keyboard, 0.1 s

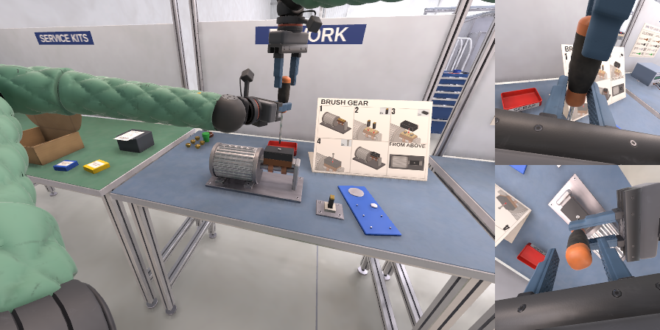R 107 89 643, 0 100 0, -73 0 -68, 54. L 105 155 643, 73 7 68, 68 0 -73, 27. Base. Camera 449, 0 49 87, 100 0 0

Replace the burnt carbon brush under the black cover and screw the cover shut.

R> f10 s1 L> x27
